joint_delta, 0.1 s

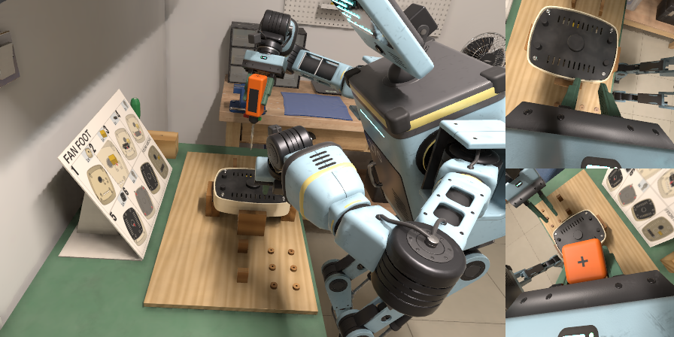R joints 121 46 -60 118 -79 84 11, 457 -117 1104, 23 49 -84, 90 -43 0, 42. L joints 115 53 -81 124 -74 65 -26, 415 108 960, -4 -56 -83, -100 7 0, 34. Torso joints 379. Base. Camera 572 849 1450, -11 -86 -50, -99 8 9

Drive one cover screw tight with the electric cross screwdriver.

R510459504556510491553490 L445549534475567450391503 B500500500
